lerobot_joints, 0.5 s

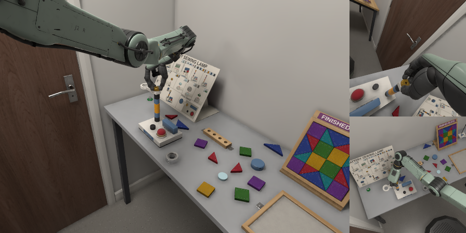R joints 1 55 35 36 -99 -103, 725 107 224, 1 1 -100, -27 96 0, 17, tips 20 36 149, 32 72 150, 8 72 149, -14 52 67. Torso joints 837. Base. Camera -82 -475 704, 72 43 -54, 52 -85 2
{"j1.pos": 0.7, "j2.pos": 55.2, "j3.pos": 34.7, "j4.pos": 36.2, "j5.pos": -99.3, "j6.pos": -103.3, "grip.pos": 15, "thumb_x.pos": 20.4, "thumb_y.pos": 36.0, "thumb_z.pos": 148.5, "index_x.pos": 31.7, "index_y.pos": 72.3, "index_z.pos": 150.5, "middle_x.pos": 7.8, "middle_y.pos": 71.6, "middle_z.pos": 149.2, "ring_x.pos": -13.7, "ring_y.pos": 52.2, "ring_z.pos": 67.5, "t1.pos": 837.0, "forward.pos": 0.0, "left.pos": 0.0, "turn_left.pos": 0.0}

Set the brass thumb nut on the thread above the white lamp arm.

{"j1.pos": 1.3, "j2.pos": 49.8, "j3.pos": 45.2, "j4.pos": 37.4, "j5.pos": -98.2, "j6.pos": -93.0, "grip.pos": 2, "thumb_x.pos": 20.5, "thumb_y.pos": 55.0, "thumb_z.pos": 143.5, "index_x.pos": 29.1, "index_y.pos": 60.5, "index_z.pos": 146.5, "middle_x.pos": 8.1, "middle_y.pos": 64.7, "middle_z.pos": 146.4, "ring_x.pos": -13.7, "ring_y.pos": 52.2, "ring_z.pos": 67.5, "t1.pos": 836.8, "forward.pos": 0.0, "left.pos": 0.0, "turn_left.pos": 0.0}
